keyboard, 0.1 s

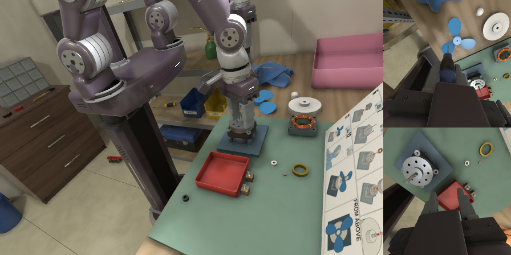R 60 336 469, 1 100 0, 50 -1 -86, 44. L 144 240 808, 0 100 0, 41 0 -91, 29. Base. Camera 497, -14 57 81, 97 24 0

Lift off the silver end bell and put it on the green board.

R> d1 r8 w14 e10 L> x29
